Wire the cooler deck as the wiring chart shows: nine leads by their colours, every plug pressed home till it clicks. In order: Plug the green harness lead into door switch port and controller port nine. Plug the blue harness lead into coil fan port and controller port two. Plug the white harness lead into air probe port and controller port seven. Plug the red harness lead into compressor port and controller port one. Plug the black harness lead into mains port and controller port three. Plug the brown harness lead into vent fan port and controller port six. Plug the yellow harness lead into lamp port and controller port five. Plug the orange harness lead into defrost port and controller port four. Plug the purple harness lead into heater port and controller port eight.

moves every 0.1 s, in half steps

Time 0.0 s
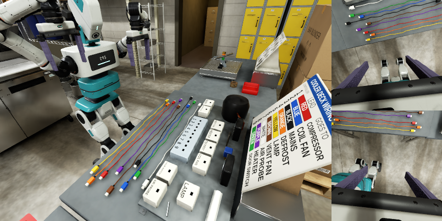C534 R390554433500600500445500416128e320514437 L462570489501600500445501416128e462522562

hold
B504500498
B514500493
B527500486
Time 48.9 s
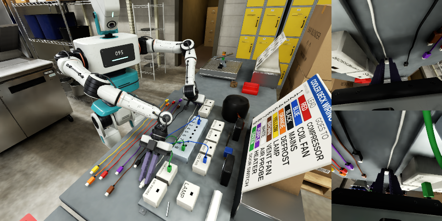C534 R473646344466571438587500451015e430565397 L554646488535571562413500549015e534556509

hold
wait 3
R500498500501500498500 L500494500498498499500
R502494501503504495500 L499484497496496500500
R501482503505510487500 L494462490486490497500
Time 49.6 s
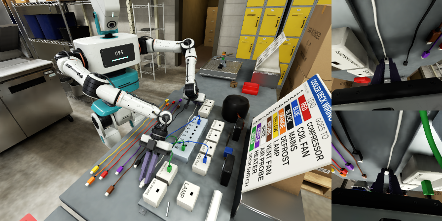C534 R473646344467572439587498450015e429565396 L554645488534572561412501548015e535555510

R502468505507516479500 L489442483479484493500
R503460506508520472500 L483432473473480491500e506454528
R503460506509522471500 L476434460471478491500e501456519
R503460506509522471500e460472468 L468442449471478491500e497460510
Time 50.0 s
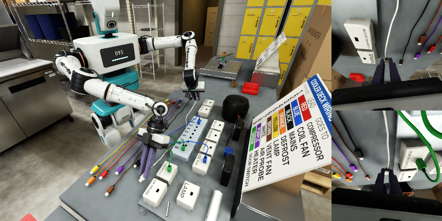C534 R474637345475582449576484437015e422557390 L549629480531582549406516531015e536546516

R503460504509522471500 L462448444472476492500
R503460499509524471500 L457454439471476491500
R501460498511522470500 L458460438470478493500
R500460496509522469500 L457464435470478493500
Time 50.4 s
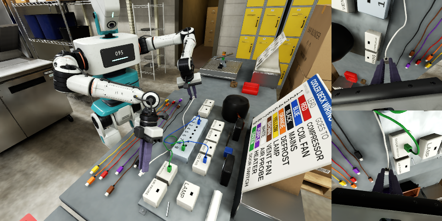C534 R475628345487590458559473424015e412551383 L540620467528589534404527510015e535540516

R500460491509522471500 L455466434471478491500
R499460488509522471500 L456468432471478491500
R500462487509522469500 L458470433469478491500e488478480
R499462484509522469500 L457474430469478491500e486480475
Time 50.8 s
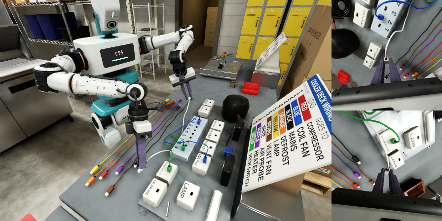C534 R475621343499593464540467415015e401548379 L532614454530593521406533490015e533537511

R498462483510522472500 L458476429470478493500e485484472
R500464482510522472500 L462478426470478493500
R503464481509522471500 L463480424469478491500
R507466479509522471500 L465484423469478491500
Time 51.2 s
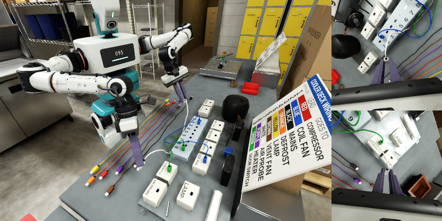C534 R475612339515594469518467407015e391547376 L523609438534594505412534467015e529534504

R512468477509522469500 L467488420469478491500
R521476477508522468500e473500495 L470492419471478491500
R525484477507522470500 L473494418468478492500
R532494478509522471500 L475496417468478492500e469500455
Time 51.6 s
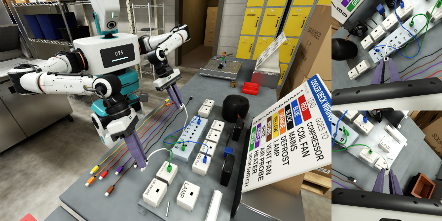C534 R479607334533590472492473404015e386547375 L515606419541590488423527442015e523534494

R533504479509522469500 L478498416469480491500e464500452
R528514481508522468500 L483500415469480491500e462506451
R523524485508522468500 L490502416469478491500
R516532495509522469500 L503502420469478491500
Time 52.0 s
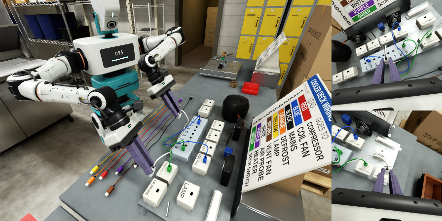C534 R486610330548582470470484406015e382552374 L512607400550583476436517425015e515535483

R506538497509522471500 L520506427469478491500
R501540498509522471500 L537520442469480491500
R500542500508520472500 L543538461471480491500
R501542503507516479500 L533558481477486492500e498536490
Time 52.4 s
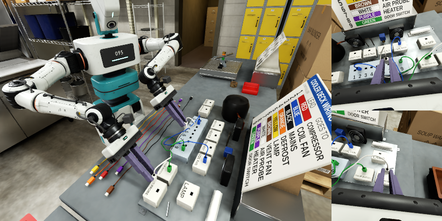C534 R486619330560573467454497411015e375560374 L519612389560573468449503414015e510542477

R501540503503510486500 L517572493487492495500e497538489
R503532499502504492500 L507566499495496497500
R505524496 L507552499498498499500
R507514495 L508530497
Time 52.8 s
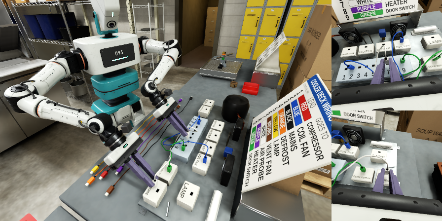C534 R487626329562570466451501413015e374564374 L521625388562571466452500412015e509550475

R509504496 L509510496
R505500498 L505500498
hold
hold
hold
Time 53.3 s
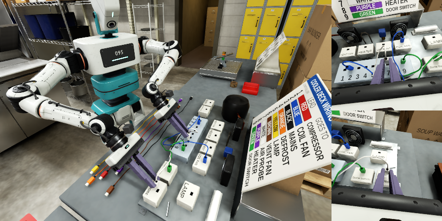C534 R488626329562570466451501413015e375564374 L522626388562571466451500413015e510551475

R501506498 L500504500
R501512498 L500510500
R501518498498500499500 L500518500
R501520498 L500522500
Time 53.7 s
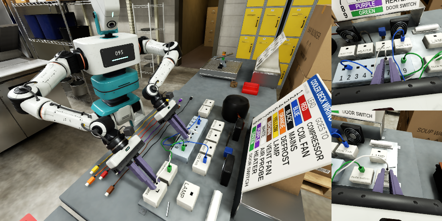C534 R488629329562570465451500413015e376565374 L522628388562571466452500412015e509552475

R500522500 L500524500
R500522500 L500522500
R500526500 L500526500
R500532500 L500532500
